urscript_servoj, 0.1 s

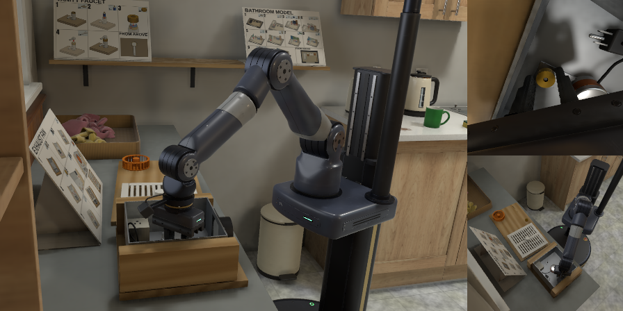R joints -11 57 61 0 61 168, 623 111 49, 1 1 -100, 38 -92 0, 32. Torso joints 501. Base. Camera 1081 910 593, -57 -76 -31, -81 59 6
servoj([-0.1920, 0.9955, 1.0709, 0.0062, 1.0641, 2.9407])
rq_move(181)
set_torso([0.501])
set_base([0.000, 0.000, 0.0000])

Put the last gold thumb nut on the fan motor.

servoj([-0.1940, 0.9052, 1.1439, 0.0016, 0.9920, 2.8268])
set_base([0.000, 0.000, -0.0003])
